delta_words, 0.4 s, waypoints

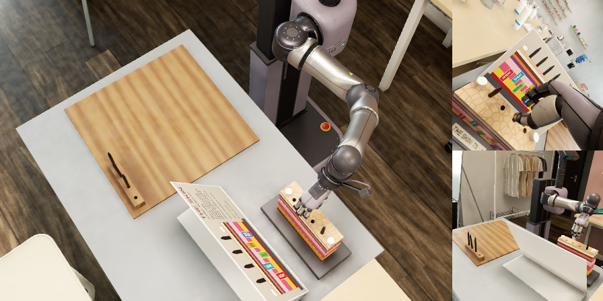R 201 1349 488, 1 100 0, -81 0 -59, 24, tips 12 21 105, 18 58 105, 3 58 106, -11 58 102. Base. Camera 1576, -2 90 45, 100 2 0

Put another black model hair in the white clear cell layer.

R left 109 down 13 away 119 tipaway 0 open 1t500500500i500500500m500500500r500500500 B500500500
